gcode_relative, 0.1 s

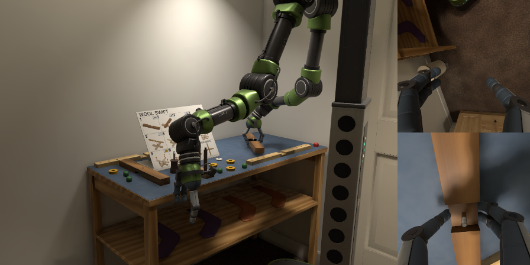R 441 -383 837, 0 0 -100, -85 -53 0, 43, tips 0 -30 145, 12 30 146, -12 30 146. L 228 723 899, 19 -14 -97, -76 60 -24, 84, tips 0 51 146, 12 -50 147, -12 -50 147. Base. Camera -298 1596 1351, 48 -85 -21, -87 -49 0

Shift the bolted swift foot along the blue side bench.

T1 G91 G1 X-0.2 Y-0.2 Z-2.7 A0.0 B0.0 C0.0 S28.3
T2 G91 G1 X0.0 Y0.0 Z0.0 A0.0 B0.0 C0.0 S84.4
